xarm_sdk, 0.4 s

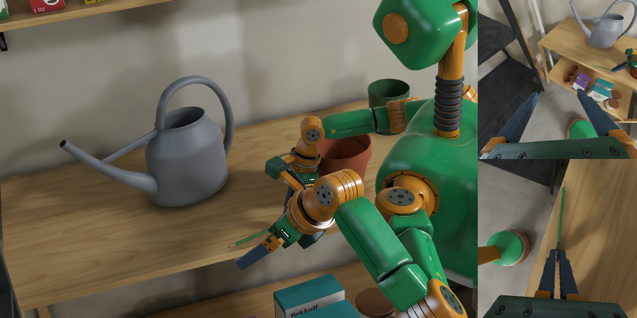R 450 -173 25, 20 22 -95, 85 -52 6, 7. L 268 271 327, 66 -15 -73, -15 -99 7, 80. Camera -239 1122 1110, 45 -72 -53, -87 -48 -9
right.set_servo_cartesian([449.8, -172.7, 24.6, 176.7, -17.1, 59.4])
right.set_gripper_position(71)
left.set_servo_cartesian([267.7, 270.7, 327.2, 174.9, -42.7, -5.1])
left.set_gripper_position(850)

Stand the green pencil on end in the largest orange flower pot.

right.set_servo_cartesian([449.1, -176.5, 110.4, 175.1, -4.3, 61.7])
right.set_gripper_position(2)
left.set_servo_cartesian([267.3, 270.5, 327.4, 174.9, -42.7, -5.1])
